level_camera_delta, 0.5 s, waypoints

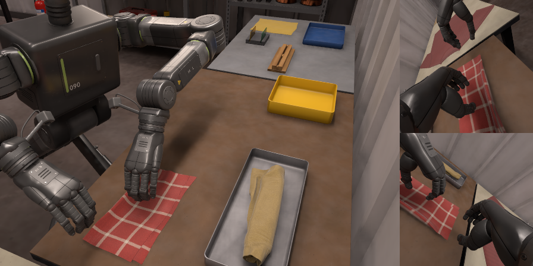R -246 510 418, 14 99 -4, 91 -14 -40, 38, tips 15 20 124, 21 73 126, 4 73 125, -12 74 122, -28 75 110. L -139 551 539, 1 100 -1, 26 1 97, 44, tips 15 -18 124, 21 -76 125, 4 -76 125, -12 -77 121, -28 -79 109. Base. Camera 607, 0 59 81, 100 0 0

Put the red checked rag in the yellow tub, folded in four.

R500500500500500501500t500500500i500500500m500500500r499500501l500500500 L501500489501518501501t500501500i500500500m500500500r500500500l501500500 B500499500
